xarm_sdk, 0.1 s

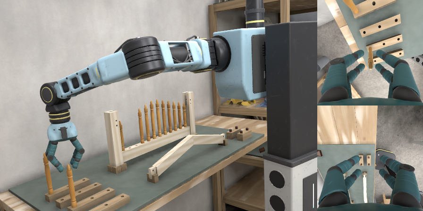R 372 -369 313, 0 0 -100, -97 -26 0, 43, tips 19 -30 131, 19 30 131, -19 30 131, -19 -30 131. L 217 662 168, 0 0 -100, -9 -100 0, 26, tips 19 21 131, 19 -21 131, -19 -21 131, -19 21 131. Base. Camera -686 858 485, 84 -50 -18, -52 -85 -8
right.set_servo_cartesian([372.1, -369.3, 313.0, 179.9, -0.1, -75.2])
right.set_gripper_position(330)
right.move_thumb(18.6, -29.6, 131.2)
right.move_index(18.6, 29.9, 131.1)
right.move_middle(-18.6, 29.9, 131.1)
right.move_ring(-18.6, -29.9, 131.1)
left.set_servo_cartesian([217.1, 661.6, 168.2, 179.9, 0.2, -5.1])
left.set_gripper_position(195)
left.move_thumb(18.6, 20.8, 131.0)
left.move_index(18.6, -21.0, 130.8)
left.move_middle(-18.6, -20.6, 131.1)
left.move_ring(-18.6, 20.5, 130.9)
base.move(0.0, 0.0, 0.0)

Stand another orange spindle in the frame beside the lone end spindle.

right.set_servo_cartesian([372.1, -369.3, 312.8, 179.9, -0.1, -75.2])
right.set_gripper_position(334)
right.move_thumb(18.6, -29.9, 131.2)
right.move_index(18.6, 30.5, 131.4)
right.move_middle(-18.6, 30.4, 131.4)
right.move_ring(-18.6, -30.4, 131.4)
left.set_servo_cartesian([217.6, 661.1, 153.5, 180.2, 0.1, -5.3])
left.set_gripper_position(197)
left.move_thumb(18.6, 20.7, 130.8)
left.move_index(18.6, -21.0, 130.5)
left.move_middle(-18.6, -20.7, 131.0)
left.move_ring(-18.6, 20.6, 130.8)
base.move(0.2, 0.0, 0.0)
